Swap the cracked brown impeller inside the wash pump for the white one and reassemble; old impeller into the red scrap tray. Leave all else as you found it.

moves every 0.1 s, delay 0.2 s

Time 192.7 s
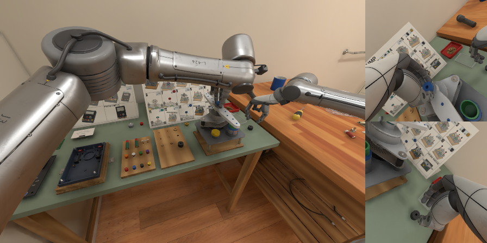C536 R587596389500600500439499580029t515528634i526574635m507573635r489543571e640544289 L538567377501600502506501400018t516466634i526432635m507432635r489453560e455515316

Lt499475491
L499500498500501500500t499475491
L497500498t499475491
L497501499500500499500t499475491m499511496e502500500
L499501499t499475491
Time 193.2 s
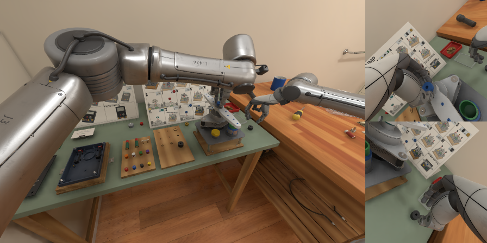C536 R587596389500600500439499580029t515528634i526574635m507573635r489543571e640544289 L538568377500600501506501400018t516466634i526432635m507432635r489453560e455516316

L500501499500500500500t499475491
Lt499475491
Lt499475491
L499499498t499475491
Lt499475491
